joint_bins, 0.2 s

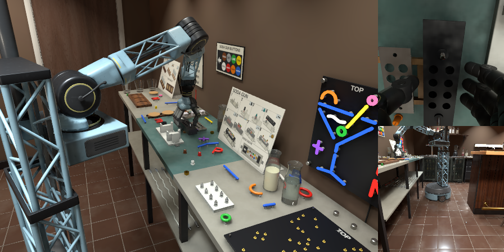R joints 7 69 46 83 -57 54 -103, 783 271 943, 0 0 -100, -93 36 0, 72, tips 0 -49 176, 30 47 178, 0 46 178, -30 46 178. Torso joints 681. Base. Camera -242 -886 1554, 62 69 -37, 74 -67 0

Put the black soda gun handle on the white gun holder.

128 128 128 128 128 128 128 111 128 131 128 128 125 128 128 125 128 128 125 128 128 128 128 128
